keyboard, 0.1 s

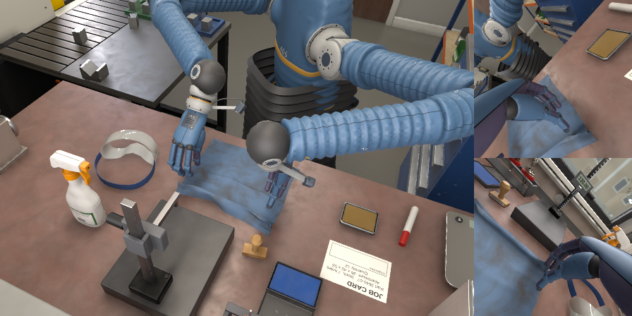R -86 709 638, -4 99 -9, -43 -10 -90, 32, tips 15 18 145, 23 64 142, 6 65 142, -11 65 137. L 121 707 539, -8 98 -18, -43 -19 -88, 31, tips 15 -18 144, 23 -65 143, 6 -65 142, -11 -65 137. Camera 769, 3 73 69, 100 -4 0

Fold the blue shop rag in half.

R> d5 f3 w9 i2 l1 L> d4 f3 w9 i2 q1 l1
